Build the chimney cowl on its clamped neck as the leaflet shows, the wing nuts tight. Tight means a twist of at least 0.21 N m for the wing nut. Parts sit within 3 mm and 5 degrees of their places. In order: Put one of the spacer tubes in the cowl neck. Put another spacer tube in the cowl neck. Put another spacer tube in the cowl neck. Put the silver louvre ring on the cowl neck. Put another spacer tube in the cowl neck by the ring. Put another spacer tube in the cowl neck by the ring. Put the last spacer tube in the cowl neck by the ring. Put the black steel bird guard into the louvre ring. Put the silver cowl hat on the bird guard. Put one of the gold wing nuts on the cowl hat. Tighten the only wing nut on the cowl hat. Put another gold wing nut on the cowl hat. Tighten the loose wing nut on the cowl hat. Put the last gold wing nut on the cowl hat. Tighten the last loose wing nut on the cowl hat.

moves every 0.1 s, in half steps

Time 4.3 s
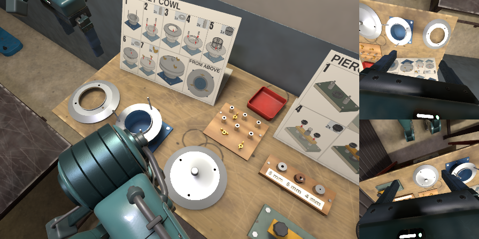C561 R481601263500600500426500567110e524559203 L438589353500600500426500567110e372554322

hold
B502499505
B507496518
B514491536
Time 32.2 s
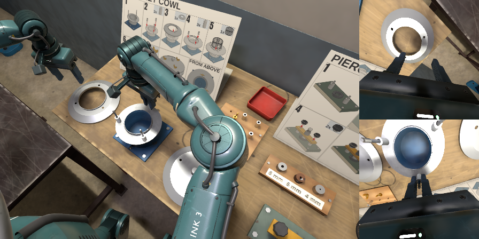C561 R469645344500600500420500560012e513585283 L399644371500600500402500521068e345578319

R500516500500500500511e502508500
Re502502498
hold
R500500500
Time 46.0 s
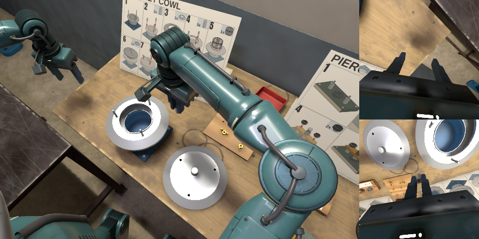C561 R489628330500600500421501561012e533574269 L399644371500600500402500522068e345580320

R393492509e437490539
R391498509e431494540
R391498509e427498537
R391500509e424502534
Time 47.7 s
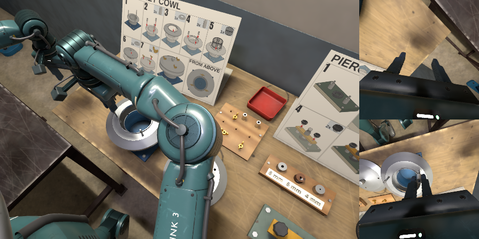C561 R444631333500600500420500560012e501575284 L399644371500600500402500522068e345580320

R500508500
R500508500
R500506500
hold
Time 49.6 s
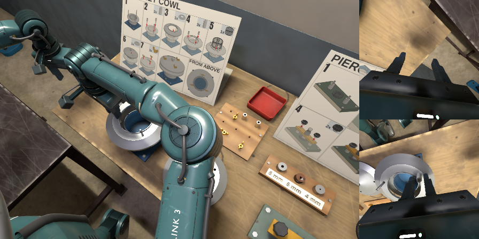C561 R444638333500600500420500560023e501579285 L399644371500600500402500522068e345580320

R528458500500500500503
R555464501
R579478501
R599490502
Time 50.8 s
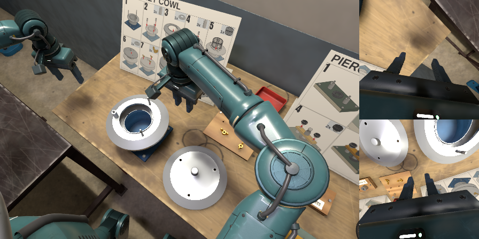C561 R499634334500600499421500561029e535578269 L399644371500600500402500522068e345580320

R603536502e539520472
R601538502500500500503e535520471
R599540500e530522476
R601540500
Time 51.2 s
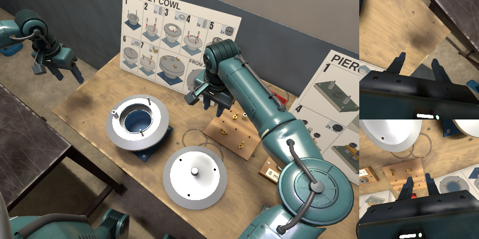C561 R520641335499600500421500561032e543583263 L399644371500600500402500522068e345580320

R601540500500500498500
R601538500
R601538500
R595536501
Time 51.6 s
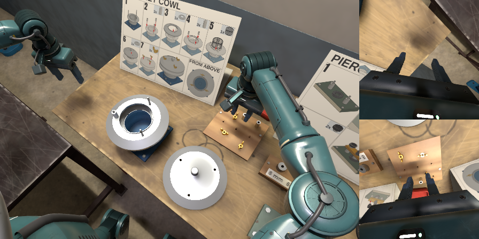C561 R541650335500600500420500561032e547589260 L399644371500600500402500522068e345580320

R587534502e502520502
R565526500
R540516500
R520508501
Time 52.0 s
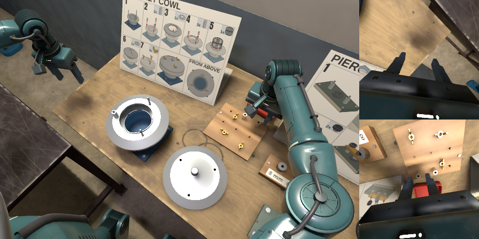C561 R556655335500600500420500561032e547593261 L399644371500600500402500522068e345580320

hold
R500500500
hold
R500502500500500500492
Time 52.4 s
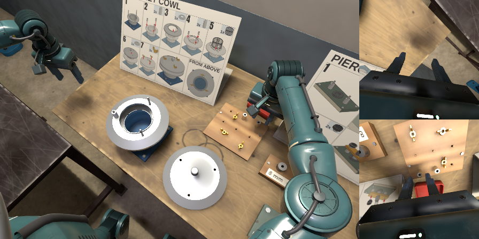C561 R556655335500600500420500561032e547593261 L399644371500600500402500522068e345580320

R500512500
R498524502500500500494
R500534502
R500540500
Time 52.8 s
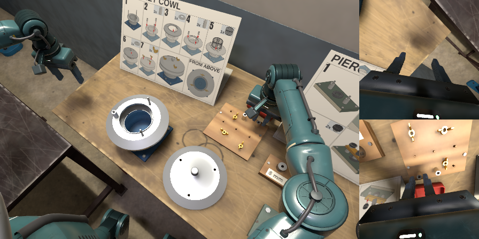C561 R556660335500600500420500561021e547596261 L399644371500600500402500522068e345580320

R500532500
R498520500
hold
hold
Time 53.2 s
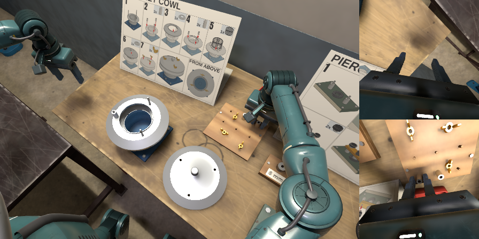C561 R556664335500600500420500561021e547598262 L399644371500600500402500522068e345580320

R500500500
R500500500500500500487
hold
hold
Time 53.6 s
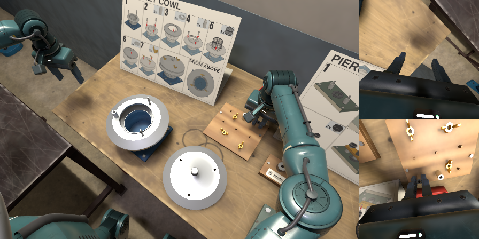C561 R556664335500600500421500561013e547598262 L399644371500600500402500522068e345580320

hold
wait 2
R500488500
R498474500
R490452498
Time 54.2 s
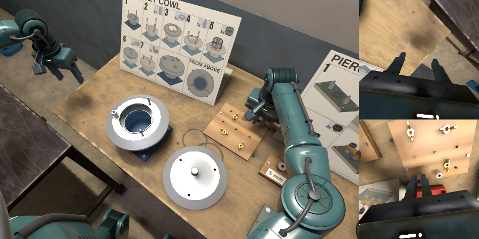C561 R556661335500600500420500561012e547597261 L399644371500600500402500522068e345580320

R476436496e504458490
R447434489e506452485
R422442483e506458485
R404450483 Le500494498
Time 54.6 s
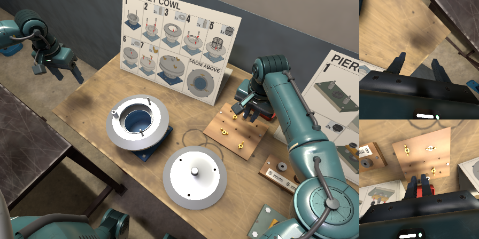C561 R543648333501600500420500561012e548588258 L399644371500600500402500522068e345580320

R396454481
R394456479
R392458479
R392458479
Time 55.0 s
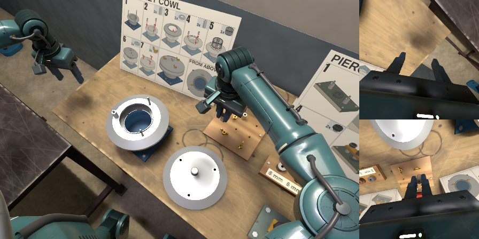C561 R521639328501600500421501561012e548582258 L399644371500600500402500522068e345579320

R392456479
R392456479e473466518
R392458479e468464521
R390464478500500502500e464468525
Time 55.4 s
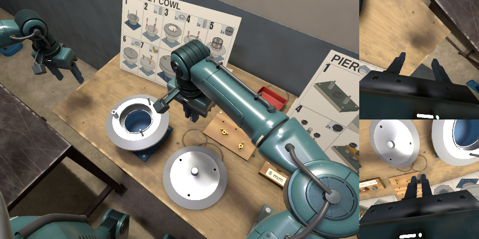C561 R499630323501600500421501561012e542575261 L399643371500600500402500522068e345579320

R390470478
R388480480
R390492478
R398502480
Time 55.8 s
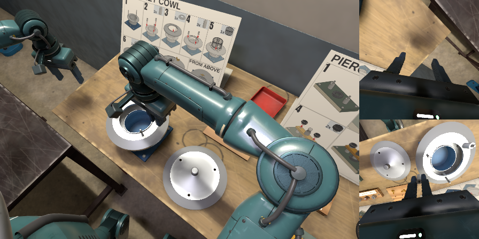C561 R476627319501600500421501561012e533571268 L399644371500600500402500522068e345579320

R416508482e455488527
R443512489
R470512495
R490508498
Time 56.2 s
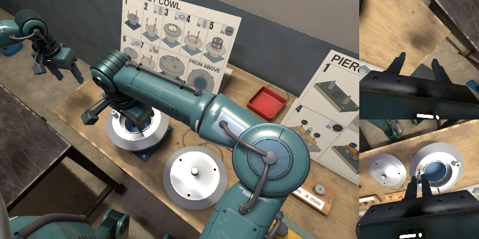C561 R466629317500600500421501561012e526570272 L399644371500600500402500522068e345579320

hold
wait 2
R502502500
R502506500
R500508500
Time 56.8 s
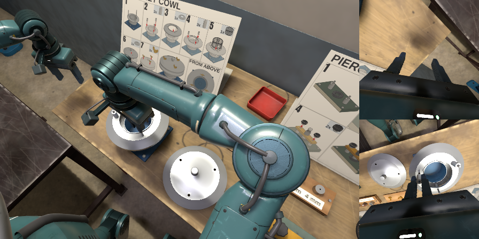C561 R466630317500600500421500561012e526570272 L399644371500600500402500522068e345579320

R500510500
R500510500
R500510500
R500506500
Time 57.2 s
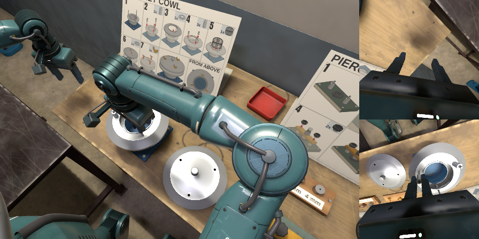C561 R466632317500600500421500561012e526571273 L399644371500600500402500522068e345579320

hold
hold
R500512500
R500522500
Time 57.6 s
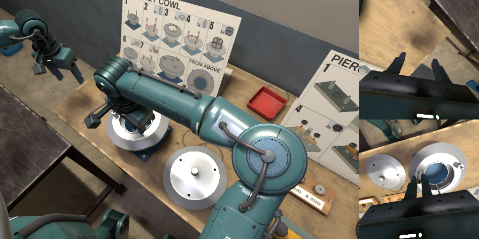C561 R466634317500600500421501561012e526572273 L399644371500600500402500522068e345579320

R500532500
R500534500
R500528498
R500516500500500500511
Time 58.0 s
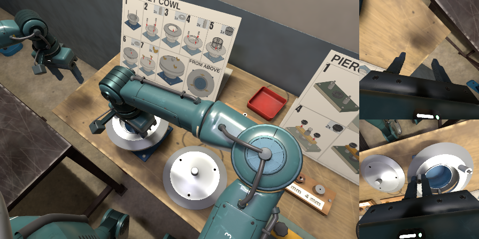C561 R466640317500600500421501561012e526575274 L399644371500600500402500522068e345579320

hold
hold
hold
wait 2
R500488500
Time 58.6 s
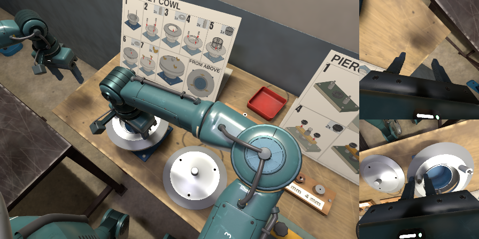C561 R466640317500600500421501561023e526575274 L399644371500600500402500522068e345579320

R502476500
R515462505
R533456511500500500503
R562466520e528488474
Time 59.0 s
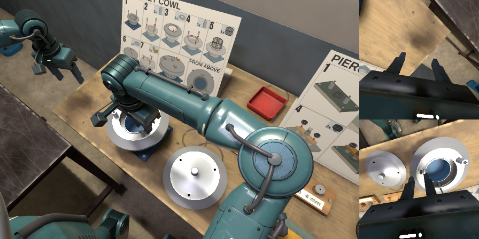C561 R470632318500600500420500561026e528573272 L399644371500600500402500522068e345579320

R587482528500500500503e539498470
R604496533e543510470
R608504534e541516474
R606516533e536522477
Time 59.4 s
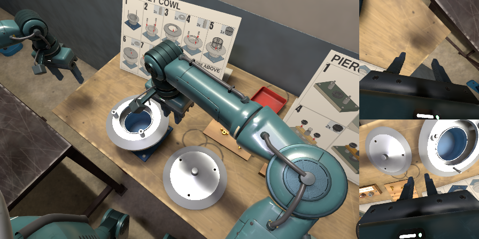C561 R492631325500600500421500561028e536574266 L399643371500600500402500522068e345579320

R604528533500500500503e531526483
R602540533
R602546533
R600548532
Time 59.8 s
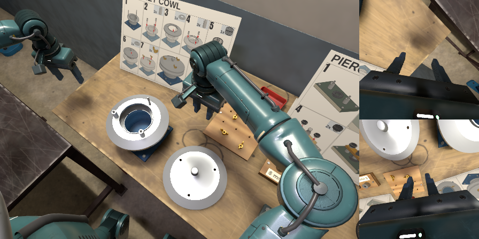C561 R513639332499600500420500561031e542580264 L399644371500600500402500522068e345579320

R600548532
R600548532
R598548530e499530508
R597546530e492528515
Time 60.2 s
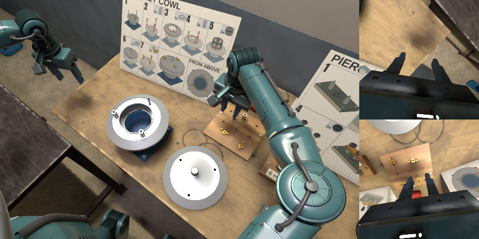C561 R534650339499600499421499561031e543588264 L399644371500600500402500522068e345579320

R589542528
R565532523
R542522515
R519510509
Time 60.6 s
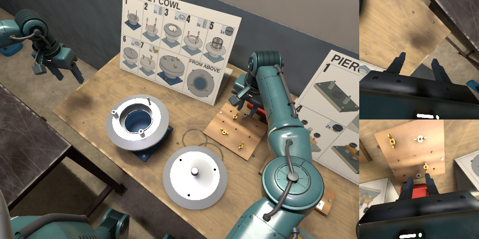C561 R546656343499600500421499561031e540594268 L399644371500600500402500522068e345579320

R508502503500500498500
hold
hold
R498500500
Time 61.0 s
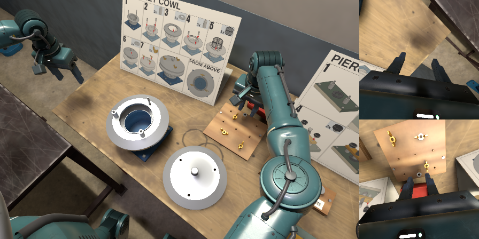C561 R546656343500600500420500561031e540594269 L399644371500600500402500522068e345579320

hold
R500506500500500500493
R500514502
R500524502500500500492
R500530502
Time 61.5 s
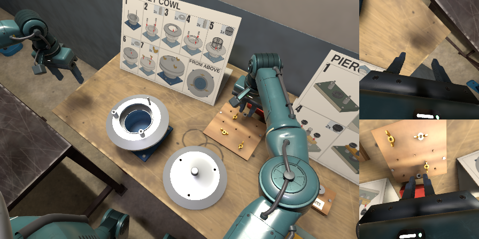C561 R546658343500600500420500561020e540596269 L399644371500600500402500522068e345579320

R498530500
R498522500
R500510500
hold
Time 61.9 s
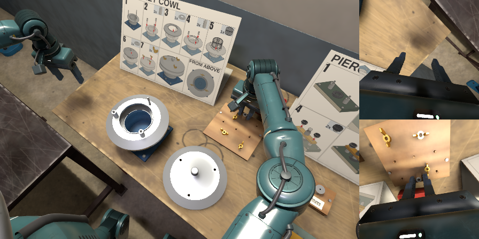C561 R546663343500600500420500561020e539598269 L399644371500600500402500522068e345579320

hold
R500500500500500500488
hold
hold
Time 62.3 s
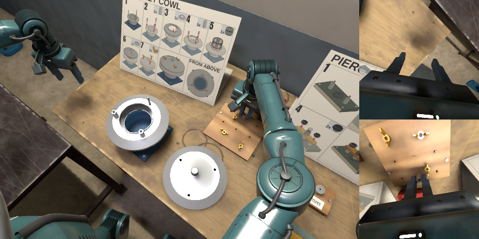C561 R546663343500600500420500561013e540598269 L399644371500600500402500522068e345579320

hold
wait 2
R500490500
R498476500
R486456500
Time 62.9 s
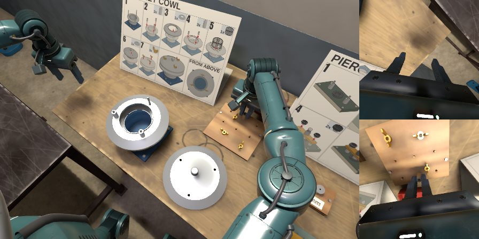C561 R546661343500600500420500561012e540597269 L399644371500600500402500522068e345579320

R467442501
R443438501e497456495
R421440501
R405446501500500500500
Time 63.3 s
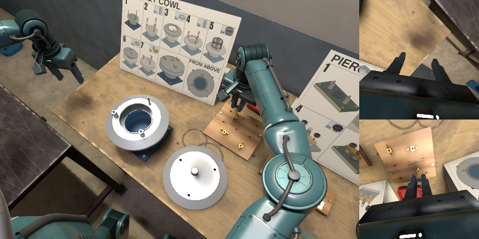C561 R535649343500600500420500561012e539589268 L399644371500600500402500522068e345579320

R398448502
R400450502
R398450502e469468517
R398450502e463466518
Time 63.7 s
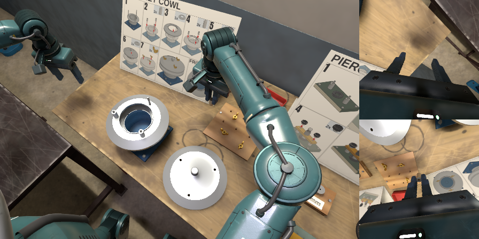C561 R514638343500600500420500561012e534583271 L399644371500600500402500522068e345579320

R396450502e458468520
R396454502e454476523
R396456502e448474524
R394468503e441480525
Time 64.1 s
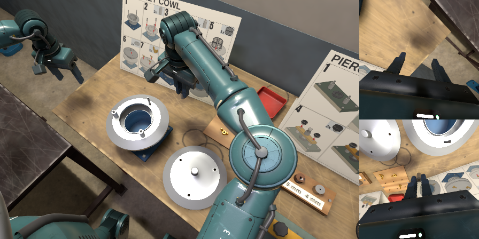C561 R493628343500600500420500561012e525577276 L399644371500600500402500522068e345579320

R394478503e439486525
R403496501e446496524
R419506501e455500517
R447512502
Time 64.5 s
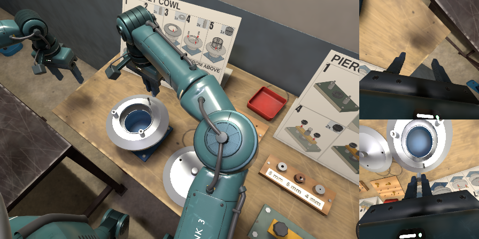C561 R473626344500600500420500561012e513575281 L399643371500600500402500522068e345579320

R473512502
R490508500
hold
R500500500
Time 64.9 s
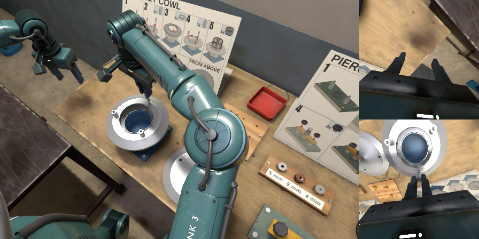C561 R469628344500600500420500561012e511576282 L399644371500600500402500522068e345579320

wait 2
R500504500
R500506500
R500508500
R502508500
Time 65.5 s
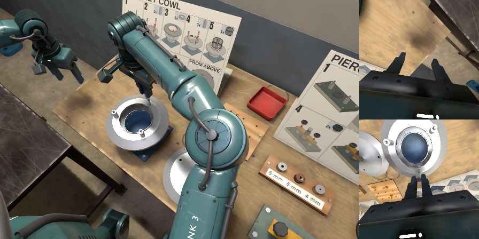C561 R469629344500600500420500561012e511576282 L399644371500600500402500522068e345579320

R500510500
R500508500
R500506500
hold
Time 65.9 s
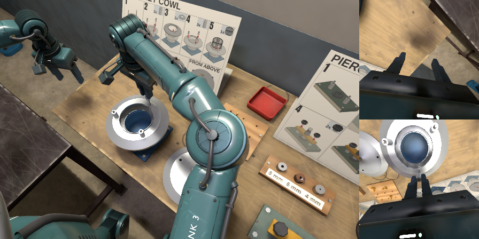C561 R469631344500600500420500561012e511577282 L399644371500600500402500522068e345579320

R500500500
hold
R500500500
R500510500
R500522500
R500532500
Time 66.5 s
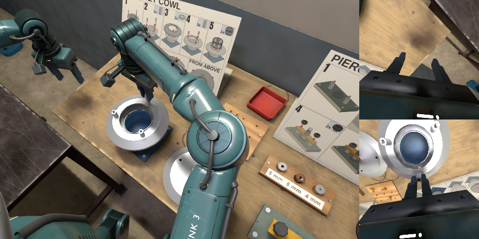C561 R469633344500600500420500561012e511578282 L399644371500600500402500522068e345579320

R500534500
R500526500
R500516500502498500511
hold
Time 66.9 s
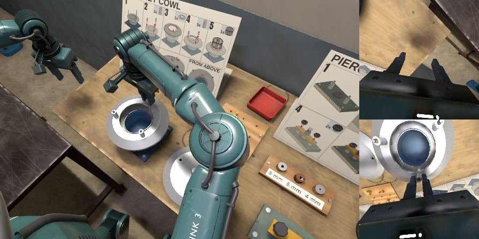C561 R469638344500600501420500560020e512581283 L399644371500600500402500522068e345579320

R500502500500500500500
hold
hold
hold
R500488500
